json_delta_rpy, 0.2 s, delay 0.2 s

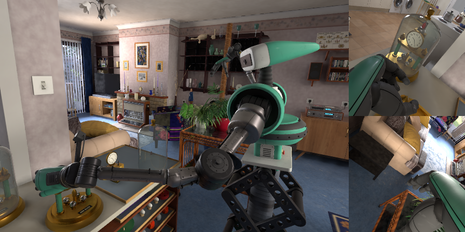R 380 -426 1322, -1 -1 -100, 100 -1 -1, 96, tips 15 -12 123, 21 106 124, 4 106 125, -13 107 122, -28 104 102. L 546 663 990, 70 -51 -50, -59 -81 0, 18, tips 15 -23 124, 15 -70 125, 6 -43 74, -10 -40 66, -22 -39 59. Base. Camera -65 957 1332, 49 -84 -22, -86 -51 4

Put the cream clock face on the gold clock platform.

{"left": {"grip": 0.59, "thumb": {"thumb_x": 0.0, "thumb_y": 22.3, "thumb_z": 1.0}, "index": {"index_x": 2.0, "index_y": -23.1, "index_z": 0.3}, "middle": {"middle_x": -2.0, "middle_y": -21.0, "middle_z": 38.5}}}
